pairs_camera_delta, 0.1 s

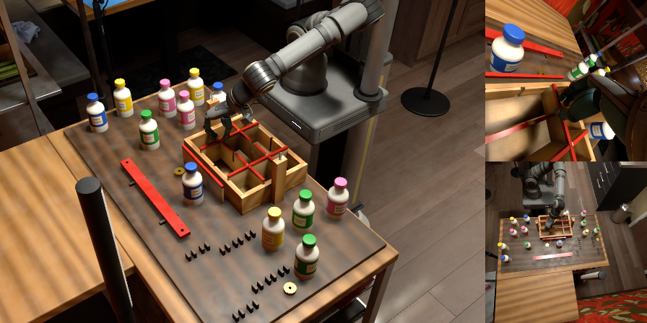R -60 -65 1332, 4 73 68, -96 -17 23, 14, tips 13 26 105, 20 52 105, 6 53 105. Base. Camera 977, 0 -73 -68

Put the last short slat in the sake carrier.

position x=-13 y=+11 z=-13 rotation rx=-0.4 ry=-9.1 rz=-10.4 thumb thumb_x=+0 thumb_y=+0 thumb_z=+0 index index_x=+0 index_y=+0 index_z=+0 middle middle_x=+0 middle_y=-1 middle_z=+0 | base forward=+0 left=+0 turn_left=+0.0
